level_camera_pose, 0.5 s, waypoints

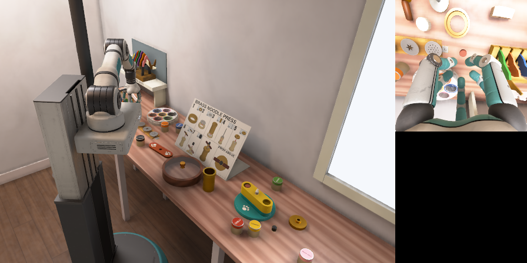R -387 883 1763, 0 100 -1, 14 1 99, 37, tips 0 -27 147, 25 -8 147, 16 22 147, -15 22 146, -25 -8 146. Base. Camera 1004, 2 52 85, 100 -4 0
R403721691500600499514501599037t500500500i500500500m500500500r500500500l500500500 B500500500

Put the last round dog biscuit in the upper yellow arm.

R403738693500600500508500600038t500500501m500500501r499500500
